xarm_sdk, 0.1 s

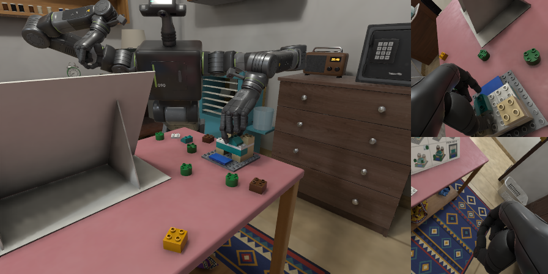R 357 -240 234, 0 0 -100, 87 -50 0, 0, tips 16 42 104, 19 52 106, 7 45 65, -10 42 58, -22 42 52. L 583 260 72, 1 2 -100, -72 69 1, 27, tips 15 -18 124, 15 -76 125, 7 -43 72, -10 -40 62, -22 -40 56. Base. Camera 1223 197 317, -93 -3 -36, -3 100 0
right.set_servo_cartesian([356.8, -239.5, 233.8, -179.8, 0.1, 60.0])
right.set_gripper_position(0)
right.move_thumb(16.0, 42.2, 103.7)
right.move_index(19.4, 51.7, 105.9)
right.move_middle(6.6, 44.7, 64.6)
right.move_ring(-9.8, 42.5, 57.6)
right.move_little(-21.7, 41.6, 52.1)
left.set_servo_cartesian([583.4, 259.5, 72.5, 179.7, 1.4, -133.9])
left.set_gripper_position(240)
left.move_thumb(15.2, -17.6, 124.2)
left.move_index(14.8, -76.1, 125.3)
left.move_middle(6.7, -43.3, 72.5)
left.move_ring(-9.7, -40.5, 62.1)
left.move_little(-21.9, -39.6, 56.1)
base.move(0.0, 0.0, 0.0)

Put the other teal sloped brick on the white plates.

right.set_servo_cartesian([357.0, -239.7, 233.4, -179.8, 0.1, 60.0])
right.move_thumb(18.0, 43.2, 102.7)
right.move_index(20.4, 50.7, 104.9)
right.move_middle(6.6, 44.7, 61.6)
right.move_ring(-9.8, 43.2, 56.0)
right.move_little(-21.7, 42.6, 50.1)
left.set_servo_cartesian([582.3, 258.8, 91.8, 179.7, 1.5, -133.9])
left.set_gripper_position(234)
left.move_thumb(15.2, -18.0, 124.2)
left.move_index(14.8, -75.9, 125.3)
left.move_middle(6.6, -43.0, 74.1)
left.move_ring(-9.7, -41.4, 64.8)
left.move_little(-20.9, -39.6, 58.1)
base.move(-0.1, -0.1, 0.0)
